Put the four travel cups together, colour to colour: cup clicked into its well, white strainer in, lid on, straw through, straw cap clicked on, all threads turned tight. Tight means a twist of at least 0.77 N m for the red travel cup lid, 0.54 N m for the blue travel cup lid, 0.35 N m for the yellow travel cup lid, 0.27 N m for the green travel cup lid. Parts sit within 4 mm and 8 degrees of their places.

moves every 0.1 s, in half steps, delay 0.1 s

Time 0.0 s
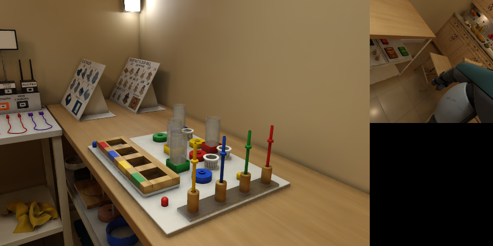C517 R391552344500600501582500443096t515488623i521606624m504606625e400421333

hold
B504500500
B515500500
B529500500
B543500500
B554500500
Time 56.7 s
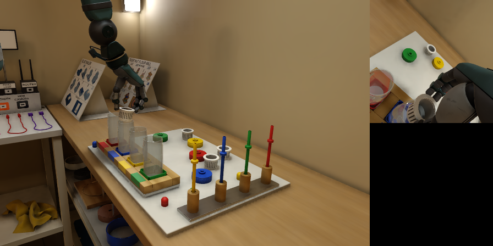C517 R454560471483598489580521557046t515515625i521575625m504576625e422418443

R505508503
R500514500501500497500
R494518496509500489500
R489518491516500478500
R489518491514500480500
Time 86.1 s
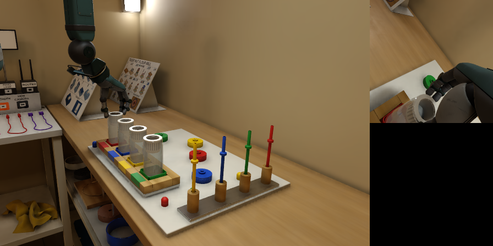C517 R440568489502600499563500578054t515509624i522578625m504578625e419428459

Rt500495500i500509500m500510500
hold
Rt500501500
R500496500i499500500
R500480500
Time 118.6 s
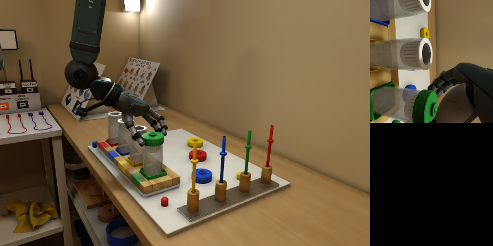C517 R478569433553577465555500583065t515507624i521587625m504586625e446438428

R500500500501502502500t500506500i500495500m501495500
hold
Rt500506500i500495500m500495500
Rt500505500i500495500m500495500
R500500500501502502500t500501500i500499500m500499500
Rt500508500i499496500m500498500
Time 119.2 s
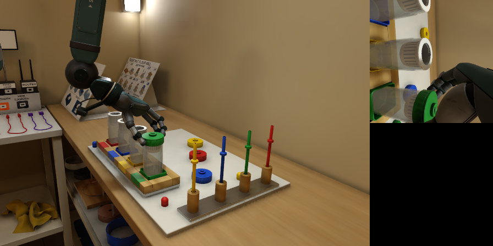C517 R478569433552578465556500583055t515511624i521582626m504581626e446438428

R500500500504504505500t501515499i499492499m500496499
R502498499508510510500t501520498i499488499m500494499
R508498499523528524500
R510496499536546537500t502519497i500487498m500492498
R511496496543558538500
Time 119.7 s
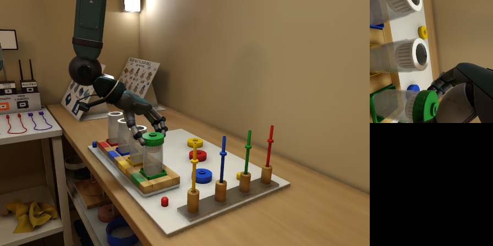C517 R478569433537587468567499574053t513513625i521581626m504581625e443432426

R509498495545564533500
R509500495547568526500
R507500496543564521500
R503502497527542512500
hold
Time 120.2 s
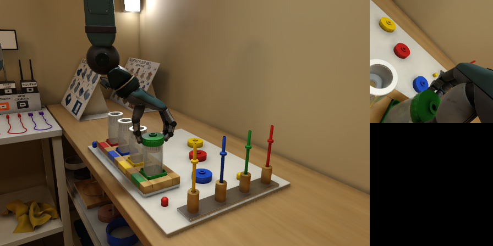C517 R479569432501600495596500527052t514513624i521579625m504580624e441429421

R499502503502504499500
hold
R499502503500500500500
Rt503515498i499492499m500495500
Rt501505500i500497500m500498500
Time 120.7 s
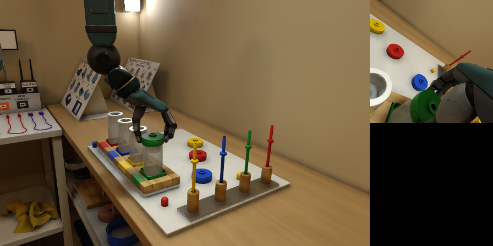C517 R479569432501600497597500524052t514513624i521579625m504580624e441429421

R499502503500498500500t500499500i500501500m500501500
R499502503497496499500t500497500i500503500m500503500
R499502503493490498500t500495500i500505500m500505500
R497500505478468492500t500495500i500506500m500506500
R494500508463444485500t501497500i500504500m500503501
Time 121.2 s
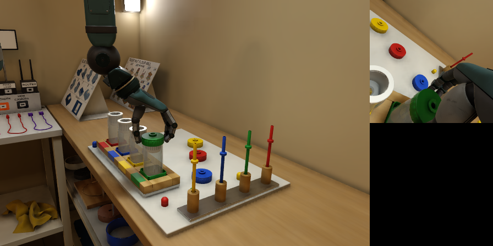C517 R479569432504599490594500534063t514508624i521585625m503585624e441429422

R492502507454432476500
R489504506453432467500
R489504504454436458500m501500500
R489504504457444455500
R492502503473466469500
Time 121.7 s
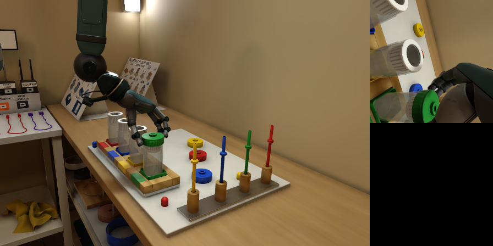C517 R478569433546582466560500580065t515507624i521587625m504586625e445436427

R498502501489488487500
hold
hold
Rt500505500i500495500m500495500
R500500500501502502500
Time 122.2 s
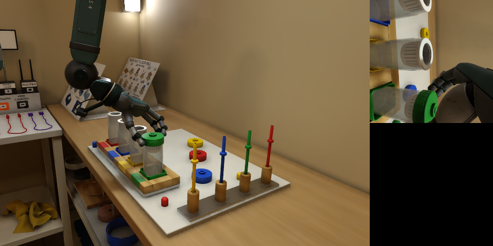C517 R478569433553577465555500583063t515507624i521586625m504586625e446438428

Rt500505500i500495500m500495500
Rt500504500i500495500m500495500
R500500500501502502500t500499500i500495500m500499500
Rt500506500m500498500
R500500500501502502500t501524496i499487498m500493498
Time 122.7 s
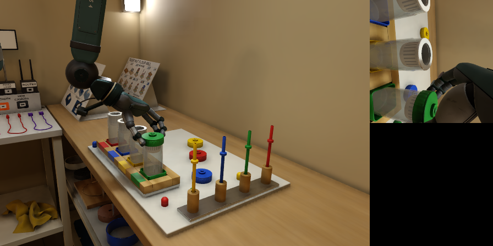C517 R478569433551578465556500583056t515510625i521580625m504581625e446438428

R502498499504506507500t503539491i499478496m500488497
R506498498520524521500t504542488i499474494m500486496
R509496497533542535500t504542487i499471493m500483496
R511496496541554539500
R509498497539556533500t505542487
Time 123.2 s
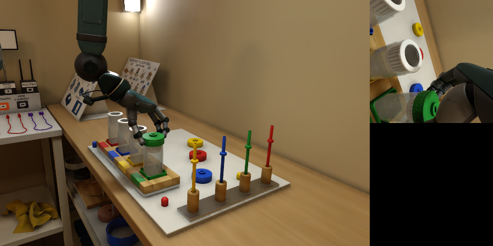C517 R479569432525593472576499565051t514513624i521578625m504580624e442431425

R506500498526538521500
hold
hold
Rt509543487m501485498
R498502501503504501500
R500502500511516507500
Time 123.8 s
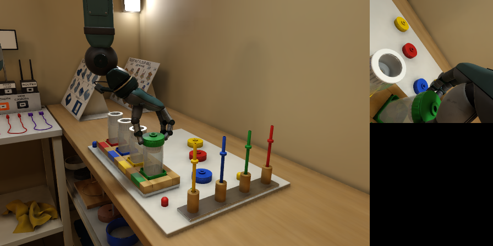C517 R479569432513597479586500552051t512513624i522578625m504579624e442429423

R502502499520530510500
R503500497525538511500t510543486
R503500497525538511500
R501502497517526507500t514543486m499484497
hold
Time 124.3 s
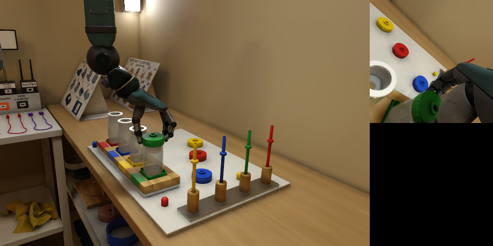C517 R479569432502600494596500529050t507513624i523577626m505580624e442429422

Rt518543486
hold
R499500498503506503500t519543486
R501500496516524503500
R501502491527540506500t520544486
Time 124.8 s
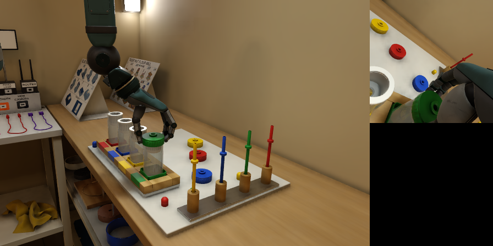C517 R479569433501600496597500526050t508514624i523577626m505580624e442429422

R501502491521532506500
R500502494509516503500t522543486i497474492m499483497
hold
Rt524544485
hold
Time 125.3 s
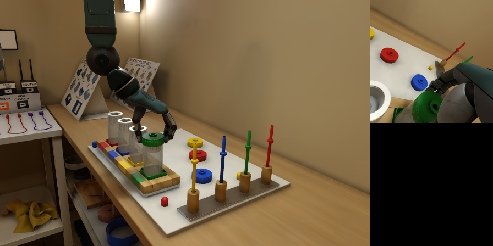C517 R479569433499600507599500511049t507514624i523576626m505581624e442429421

R501500489504508501500
R501500489509516501500
R500500487513522502500
R500500487511518501500
R500502487506512500500
hold
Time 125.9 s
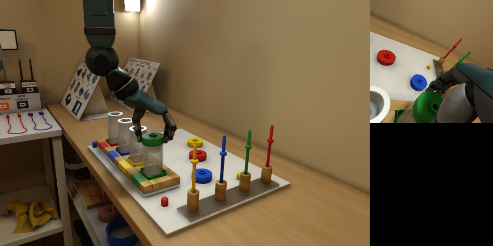C517 R479569434500599512600500504049t507515624i523576626m505581624e442430421

hold
Rt514523496i498486497m499491499
Rt499500500i500499500m500499500
Rt500498500i500502500m500502500
Rt501496500i500504500m500504500
Rt504489500i499510500m500510501
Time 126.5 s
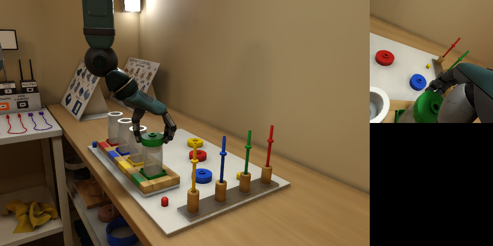C517 R479569433500599513600500502055t506511623i524579626m505584624e443430420

Rt507485500i498516499m500515500
Rt507491500i498511499m500508500
Rt505499501i499504500m499500500
R502488499i499499500m499495500
R500468500
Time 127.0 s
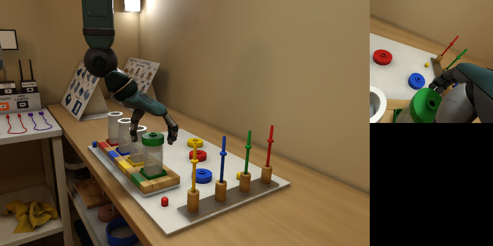C517 R479569432500599513600500500076t514501624i522592625m504593625e442429420

R507448508497496499500t501502500m500498500
R520438521495488497500
R536458537491478497500
R549494551486470496500
R557522561484464495500
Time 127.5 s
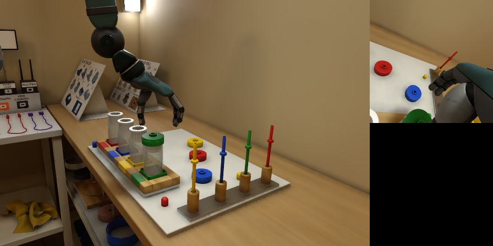C517 R486559439501600507599498515073t515503624i521591625m504591625e436422422

R556532566483464493500
R553532569484464491500
R549532570484464491500
R548532573484464491500
R546532575484466491500
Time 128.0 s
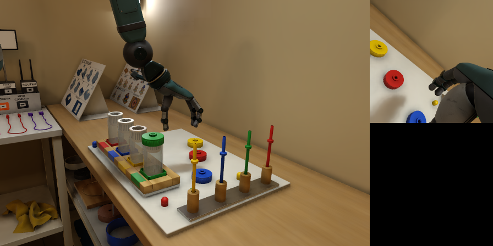C517 R500567456508599492589497546073t515503624i521591625m504591625e442433432

R545532578484466491500
R541534579484464491500
R536546576484468491500
R531564568489472491500
R521570550491480492500
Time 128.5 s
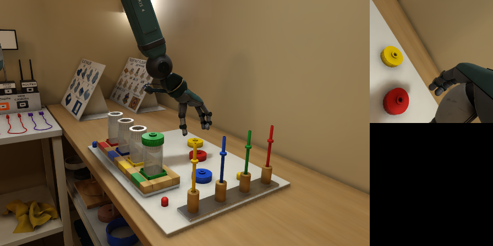C517 R510579474519597483571498570073t515503624i521591625m504591625e446449443

R509562527496488495500
R501540510
R499518503
hold
hold
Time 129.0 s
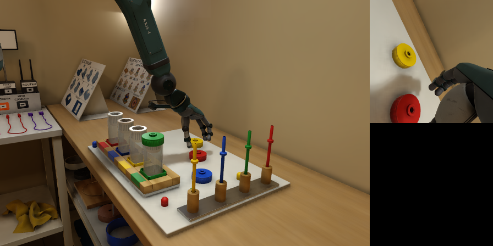C517 R512588478522596482567498574073t515503624i521591625m504591625e448458445

hold
R499512498
R499528498
R500546500
R498554501
R498546501
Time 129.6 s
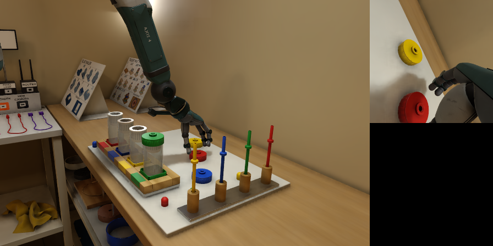C517 R512596478522596482567499574073t515503624i521591625m504591625e449466446

R500530500
R500514500
hold
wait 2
Rt500505500i500494500m500495500
hold
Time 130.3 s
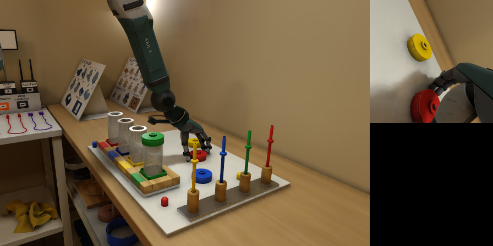C517 R511600478522596482567498574073t515503624i521591625m504591625e449470446

R500500500t500505500i500494500m500495500
Rt500505500i500494500m500495500
Rt500504500i500494500m500495500
Rt500504500i500495500m500495500
Rt500504500i500495500m500495500
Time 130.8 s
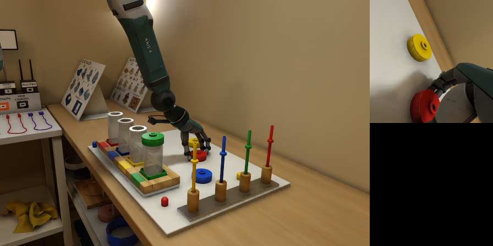C517 R512600478522596482567498574057t515510624i521582625m504582625e449470446

Rt500499500i500500501m500495500
Rt500502500i500499500m501500500
Rt500507500i500497500m500500499
Rt501511499i500494499m500499499
hold
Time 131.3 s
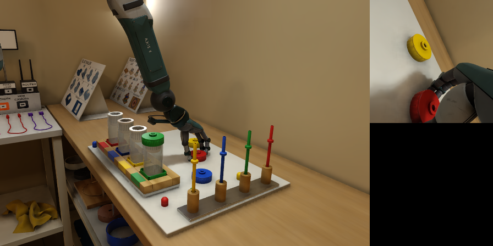C517 R511600478522596482567498574054t515512624i521581626m504581625e449470446

R500490500i500493499m500496500
R500468500
R493440504
R478414510500496500500t500509500
R456408519500492500500
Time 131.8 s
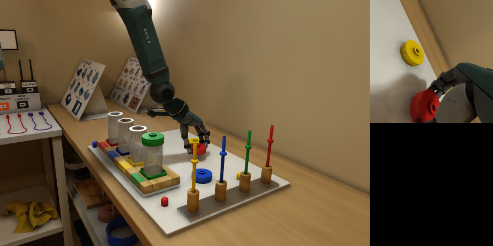C517 R510589479523596482567498575053t515512624i521580625m504580625e447459446

R432420529498488501500
R412438534498486501500
R400452534500484500500
R393462532501484502500
R389464529501482502500
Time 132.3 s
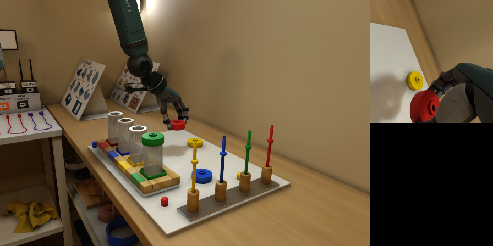C517 R487573486525596485557498582053t515512625i521580625m504580625e436440451

R388464525498482501500
R388464519500482500500
R389462514500482500500
R387460509500480500500
R387462504499480503500
